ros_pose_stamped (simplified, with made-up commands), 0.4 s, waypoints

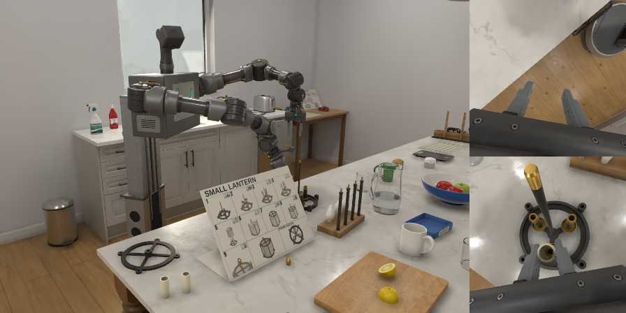R 627 97 111, 51 8 -86, 16 -99 0, 25. L 588 402 271, 0 0 -100, -99 -13 0, 50. Base. Camera 903 -1518 683, -31 91 -27, 95 32 0
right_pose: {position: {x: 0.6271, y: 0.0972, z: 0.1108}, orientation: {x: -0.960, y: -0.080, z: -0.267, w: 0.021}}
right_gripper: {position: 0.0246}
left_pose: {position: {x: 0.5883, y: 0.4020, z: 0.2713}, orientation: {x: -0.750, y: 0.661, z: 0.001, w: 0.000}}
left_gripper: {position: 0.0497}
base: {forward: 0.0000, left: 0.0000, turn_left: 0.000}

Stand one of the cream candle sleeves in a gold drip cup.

right_pose: {position: {x: 0.6277, y: 0.0967, z: 0.1007}, orientation: {x: -0.960, y: -0.080, z: -0.267, w: 0.021}}
right_gripper: {position: 0.0003}
left_pose: {position: {x: 0.5890, y: 0.4019, z: 0.2711}, orientation: {x: -0.750, y: 0.661, z: 0.002, w: -0.001}}
base: {forward: -0.0001, left: 0.0000, turn_left: 0.000}
